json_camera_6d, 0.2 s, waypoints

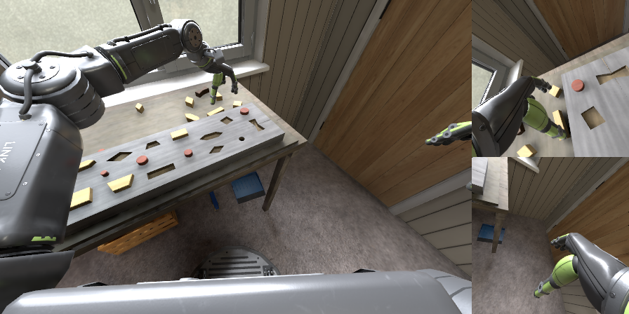R 457 8 331, 0 62 79, 12 -78 61, 96, tips 15 -12 123, 21 106 124, 4 106 125, -13 107 122, -28 104 102. L -43 -231 588, 0 63 78, -69 56 -45, 96, tips 16 10 123, 24 -100 125, 6 -101 126, -10 -40 66, -21 -39 59. Base. Head -2 51. Camera 425, 0 -63 -78
{"right": {"position": [0.457, 0.008, 0.331], "rotation": [-0.992, -0.097, 0.074, 0.122, -0.779, 0.615], "gripper": 0.096, "thumb": [0.015, -0.012, 0.123], "index": [0.021, 0.106, 0.124], "middle": [0.004, 0.106, 0.125], "ring": [-0.013, 0.107, 0.122], "little": [-0.028, 0.104, 0.102]}, "left": {"position": [-0.043, -0.231, 0.588], "rotation": [0.721, 0.541, -0.434, -0.693, 0.559, -0.454], "gripper": 0.096, "thumb": [0.016, 0.010, 0.123], "index": [0.024, -0.100, 0.125], "middle": [0.006, -0.101, 0.126], "ring": [-0.010, -0.040, 0.066], "little": [-0.021, -0.039, 0.059]}, "base": [0.000, 0.000, 0.000], "head": [-0.041, 0.893]}

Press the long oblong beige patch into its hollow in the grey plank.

{"right": {"position": [0.457, 0.008, 0.332], "rotation": [-0.992, -0.098, 0.074, 0.122, -0.779, 0.614], "gripper": 0.096, "thumb": [0.015, -0.012, 0.123], "index": [0.021, 0.106, 0.124], "middle": [0.004, 0.106, 0.125], "ring": [-0.013, 0.107, 0.122], "little": [-0.028, 0.104, 0.102]}, "left": {"position": [-0.079, -0.224, 0.606], "rotation": [0.674, 0.578, -0.460, -0.738, 0.526, -0.422], "gripper": 0.093, "thumb": [0.015, 0.008, 0.124], "index": [0.024, -0.100, 0.125], "middle": [0.006, -0.101, 0.126], "ring": [-0.010, -0.040, 0.066], "little": [-0.021, -0.039, 0.059]}, "base": [0.000, 0.000, 0.000], "head": [-0.041, 0.893]}
